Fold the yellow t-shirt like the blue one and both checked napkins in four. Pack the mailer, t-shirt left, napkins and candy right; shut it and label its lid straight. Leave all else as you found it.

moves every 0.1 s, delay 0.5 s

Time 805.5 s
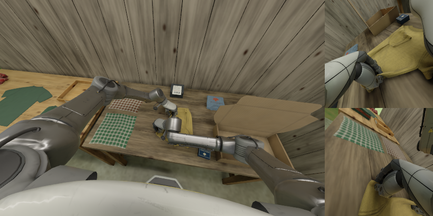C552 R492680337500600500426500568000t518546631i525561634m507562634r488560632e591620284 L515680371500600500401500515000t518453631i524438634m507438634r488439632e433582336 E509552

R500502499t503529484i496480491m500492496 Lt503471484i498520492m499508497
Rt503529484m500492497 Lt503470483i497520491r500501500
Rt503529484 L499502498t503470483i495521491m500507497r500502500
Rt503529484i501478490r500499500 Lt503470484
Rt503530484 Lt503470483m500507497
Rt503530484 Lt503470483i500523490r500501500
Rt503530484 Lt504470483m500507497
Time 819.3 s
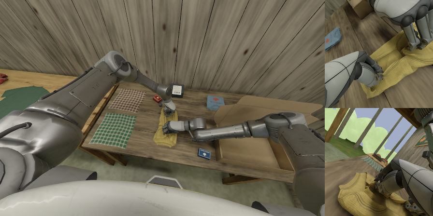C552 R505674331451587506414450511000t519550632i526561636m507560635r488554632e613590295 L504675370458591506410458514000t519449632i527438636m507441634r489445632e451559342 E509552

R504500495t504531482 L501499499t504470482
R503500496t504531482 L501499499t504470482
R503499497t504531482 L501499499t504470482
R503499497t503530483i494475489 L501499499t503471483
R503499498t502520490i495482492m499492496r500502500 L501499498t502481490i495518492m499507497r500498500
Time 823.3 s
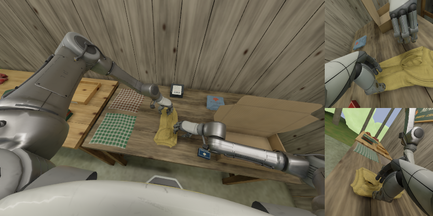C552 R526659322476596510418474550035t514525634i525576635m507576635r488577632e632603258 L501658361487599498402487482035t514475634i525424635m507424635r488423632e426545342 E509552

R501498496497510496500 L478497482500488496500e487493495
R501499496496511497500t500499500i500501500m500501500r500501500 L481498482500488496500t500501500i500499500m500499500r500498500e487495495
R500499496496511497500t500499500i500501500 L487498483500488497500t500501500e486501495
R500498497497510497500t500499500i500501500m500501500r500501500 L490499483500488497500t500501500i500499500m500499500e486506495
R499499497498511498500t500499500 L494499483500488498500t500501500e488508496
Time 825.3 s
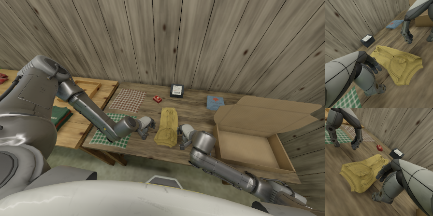C552 R527660316490599500483498599043t514521634i525581635m507580635r488581632e608631242 L479659327509600496454500411043t514479634i525420635m507419635r488419631e395557330 E509552

hold
hold
L501499499
R501499499
hold
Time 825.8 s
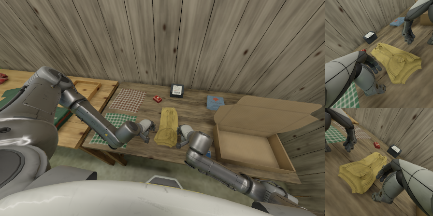C552 R527661316490599499491500600044t514521634i525581635m507581635r488581632e604634242 L479660324509599496461500408044t514479634i525419635m507419635r488419631e393566328 E509552

L501500499
hold
Rt500501500m500499500r501499500 Lm500501500r500501500
R498501501t500502500i500499500r501498500 L503500501t500499500r500502500
R495503505500501501500t501507499i500497500m500498500r500496500 L507502503500500499500t500493499i500503500m500502499r500504500
R493504509t500502500i500499500r500498500 L511504505500499498500t500499500i500501500m500502500r500502500
R492506511500500502500t500501500i500499500r500498500 L513506507m500501500r500502500e512504506
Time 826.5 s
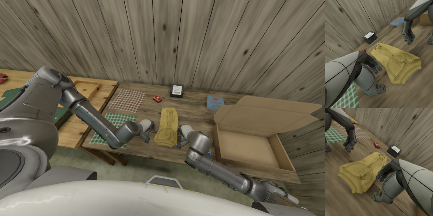C552 R527660316490599499490500600044t514521634i525581635m507581635r488581632e604634242 L480661324509599496461500408044t514479634i525419635m507419635r488419631e394566328 E509552

R491508511500500502500t501511498i499493499m500496499r500497500 L515508507499500498500t500491498i499505499m500503499r500503500e514505506
R491509510500501502500t500501500i500499500m500498500 L515509507499499498500t500499500i500501500m500501500r500502500e511506505
R491510510500501502500t500501500i500497500m500496500r500497500 L513510506500499498500t500498501i500503501m500504501r500503500
R492512509500501502500t499499500m500499500r500496500 L511511506500499498500t500500501i500503501r500503500
R493513507500501502500t501512497i499493499m500497499 L510512505t500497500i500505500m500505500r500504500
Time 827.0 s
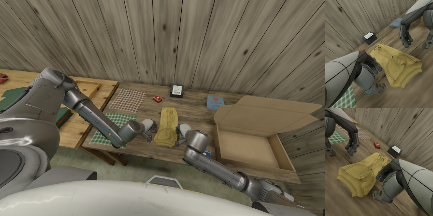C552 R524662319489599499491500600038t514525634i525579635m507579635r489578632e602635243 L483662326511599496462500408039t514476634i525421635m507421635r488422631e395568329 E509552

R495513506t500500501i500499500m500497500 L509512504500500498500t500494499i500504499m500503499r500504500
R497512505500500501500t500500501i500497500m500496500r500498500 L507513503t501484496i499509498m500505498
R497512503500500502500t500498502i501498501m500496501r500498500e499500501 L505513502500500499500t500501500i500501500m500502500e506509500
R497512502t500503500i500497500m500496500r500497500 L503511501t499502502i501502501m500504501r500503500e506507500
R499510501t500501500m500499500 L502510500t499502501i501500500m500499500e503507499
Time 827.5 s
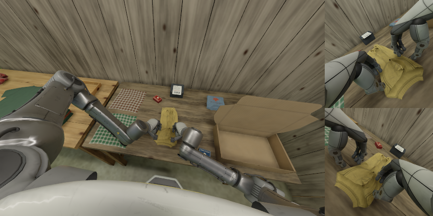C552 R519668325485599499493500600029t515529633i525574635m507575635r489573632e597636246 L490668330514599494463500407031t515473634i524425636m507425636r488426631e402572331 E509552

R500506500t501510498i499494499m500497499r500495500 L501507500t501486496i499508497m500503498r500504500e502506499
R500502499t500501500i500499500m500498500r500499500 Lt500499500i500501500m500502500r500501500e501502500
Rt500502500i500499500r500499500 Lt500498500i500500501m500501501r500502500
Rt500510497i500495499m500496499r500497500 Lt500490497i499505499m500503499r500502500
Rt501517494i499491497m500495498 Lt502478492i498513496m500507498r500503500
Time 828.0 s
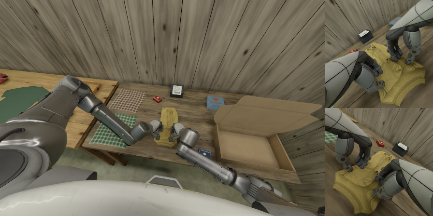C552 R517675328483599498493501600020t516533634i525569635m507569635r489569632e595637246 L493675331516599494463500407021t516468634i525431635m507431635r488431631e405578330 E509552

Rt500509497i500495499m500497499r500496500 Lt501486495i499508497m500505498r500503500
R500500499t499499500i500500501 Lt497514505i501493503m500497502r500497500
R500501499t497486504i501506502m500504502r500505500 L500500499t497516505i501493502
R500499499 L500499499
hold
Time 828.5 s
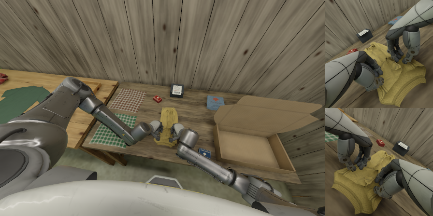C552 R517677328483598498493500600005t517543632i524563634m507565634r489565632e595637246 L494676332516599494463500407003t518455631i524438634m507434634r488435631e405579330 E509552

hold
Rm500501500
hold
hold
hold
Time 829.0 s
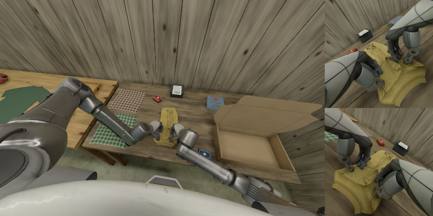C552 R517677328483598498493500600014t516536634i525566635m507566635r489567632e595637246 L494676331516599494463500407016t516465634i524433635m507433635r488433631e405579330 E509552

R500500499 L500500499
R500501499
R500501499
R501501499 L501500499
R501501499
R500501499
R500501499
R500501499
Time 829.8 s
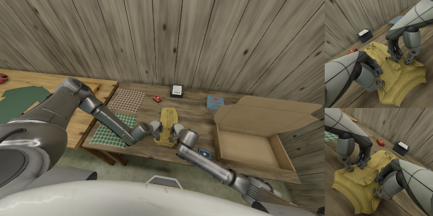C552 R517677328483598498493500600016t516534634i525567635m507567635r489568632e595637246 L493677332516599494463500407017t516466634i525433635m507433635r488432631e405579330 E509552

R500501499 L500500499
R500501499
R500501498
R500501496 L500499496
R499501493r500500499 L499500493
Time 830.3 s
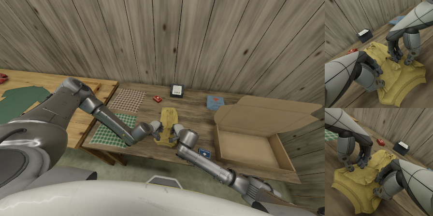C552 R517678328483599498493500600016t516534634i525567635m507567635r489568632e595638245 L494677332516599494463500407017t516466634i525433635m507433635r488432631e405579330 E509552

R499501491 L498500491
R499501490 L498500490
R499501489 L499500490
R499501488m499500500 L499500489
R498501487 L498500488
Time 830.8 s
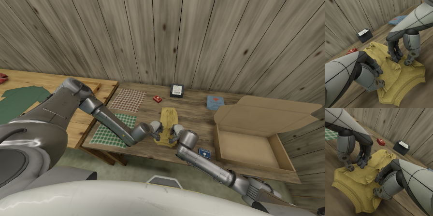C552 R517679327483599499493500600016t516534634i525567635m507567635r489568632e595638245 L494677331516599494463500407017t516466634i525433635m507433635r488432631e405580330 E509552

R498501487r500499501 L498500487
R498501486 L498500486
R498501485t500499501 L498501485
R498501484m501500501 L498500485
R498501484 L498500485
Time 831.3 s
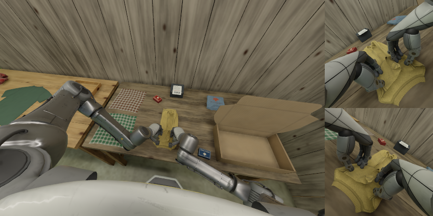C552 R517679322483599499493500600016t516535634i525567635m506567635r489568631e595639241 L493677326516599494463500407017t516466634i525433635m507433636r488432631e404582328 E509552

R498501484r499500500 L498500485
R498501484 L498500485
R498502483t500499500 L498500484
R497501483 L498501484
R498501484r500501499 L499500484
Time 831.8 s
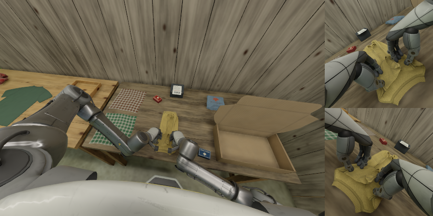C552 R515679315483599499493500600017t516534635i525567635m506567635r489567632e594640235 L491678318516599494463501407017t516466634i525433635m507433636r488432631e402586326 E509552

R498501484r501501499 L499500485
R498501485m500501500 L498501486
R498502485 L498501486
R498501485r500500501 L498501486m500500499
R498501486t500499499 L498500487
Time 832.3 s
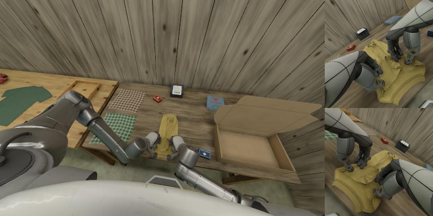C552 R514679307483599499493500600017t516534635i525567635m507567635r488567632e594640228 L490678311516599494463501407017t516466634i525433635m507433636r488432631e401591323 E509552

R499502487m499500501 L499500487
R499501488 L499501488
R499501489 L499501490
R499502489 L498501490m499500501
R499502490t500501501r500499500 L498501491
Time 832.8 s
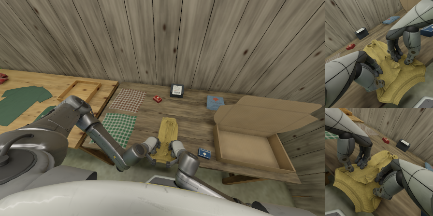C552 R513679300483599499493500600017t516534635i525567635m507568635r489568631e593641222 L489678303516599494463501407017t516466634i525433635m507433635r488432631e400595320 E509552

R499502492 L499501493m500501501
R500502495 L500501495
Rm501500500
Rr500500499
Lm500499501
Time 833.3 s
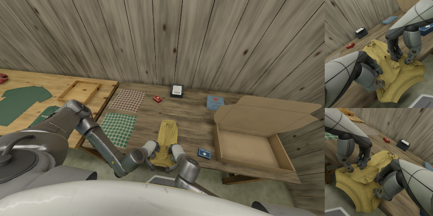C552 R512679294483599499493500600018t516533634i525567635m506567635r489568632e593641217 L488679298516599494463501407017t516466634i525433635m506433635r488432631e399599317 E509552

Rt500499500
Rm500501501
hold
R500500499r500501501 L500499499
R500497499 L500496499m500499501
R501493499 L500493500
R501489499 L500489500e500493505
R501487499t500498500i500502500m500502500r500502500 L500487500t500502500i500498501m500498500r500498500
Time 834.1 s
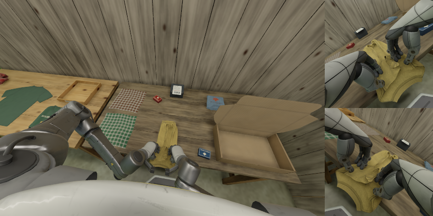C552 R512679293483599499493500600016t516534634i525567635m507567635r489567631e592640216 L488679297516599494463501407017t516466634i525433635m506433635r488432631e399600317 E509552

R502487499502500500500t500497500i500503500 L501487499502500500500t500503500i500498500m500498499r500497500
R503488499505501500500t500499500i500502500m500501499r500501500 L501488499505499499500t500502500r500498500
R505489499509502499500t499496500i500504500m500504499r500504500 L501489500509498498500t499504500i500496500m500496500r500496500
R507489499512502499500t500498500i500502500m500502500r500502500e506496488 L501489501511498497500t500501500i500498500m500498500r500498500e503510495
R509490501513502499500t499496500i500504500m500505500r500504500e509494487 L501490502512498497500t499504500i500496500m500496500r500496500e503511494
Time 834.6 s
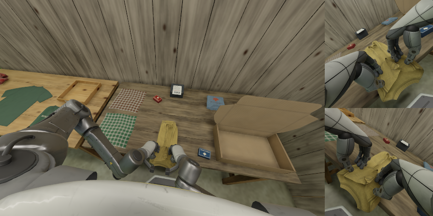C552 R512675293483599498493500600017t516534634i525567635m507568636r489568632e592641216 L488675297516599494463500407017t516466634i525433635m506432636r488432631e399598317 E509552

R511492502512502499500t500499500i500502500m500502500r500501500e509494487 L502492504512498498500t500501500i500499500m500499500r500499500e500514489
R512494503511502499500t499496500i500504500m500504500r500504500 L502494505511498498500t499504500i500496500m500496500r500496500e498514488
R512495503510502499500t500498500i500501500m500501500r500501500 L502495504510498498500t500502500i500499500m500499500r500499500e497513488
R511496503509501499500t499495500i500504500m500504500r500504500 L501496504509499498500t499504500i500496500m500496500r500496500
R509498502507501499500t499493500i500507500m500506500r500507500 L501497503506499498500t499507500i500493500m500493500r500494500
